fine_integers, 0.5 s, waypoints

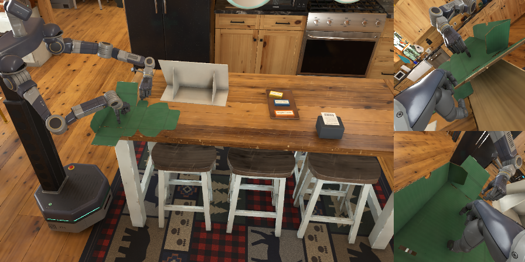R 505 -28 16, 0 1 -100, 1 100 1, 49, tips 17 3 124, 15 90 125, 6 43 72, -10 40 64, -21 40 58. L 590 173 14, -1 -25 -97, 1 97 -25, 17, tips 17 -24 107, 17 -68 108, 6 -44 74, -10 -40 66, -22 -39 59. Base. Camera 1146 -1553 1170, -10 78 -62, 99 11 -2
50515,-2765,1637,86,31381,133,4852,1666,315,12373,1542,8992,12535,596,4343,7227,-968,4050,6433,-2149,3951,5783,58962,17341,1424,-246,-31063,3931,1659,1715,-2433,10653,1743,-6823,10766,626,-4362,7403,-971,-4002,6567,-2159,-3887,5927,0,0,0

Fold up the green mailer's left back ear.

50455,-3013,-178,92,31437,-83,4766,1518,462,12417,1512,9035,12560,593,4348,7173,-970,4051,6377,-2117,3945,5765,58906,16065,-548,-217,-31129,3896,1818,1719,-2338,10677,1710,-6977,10807,626,-4369,7449,-975,-3998,6599,-2140,-3881,5956,18,3,1
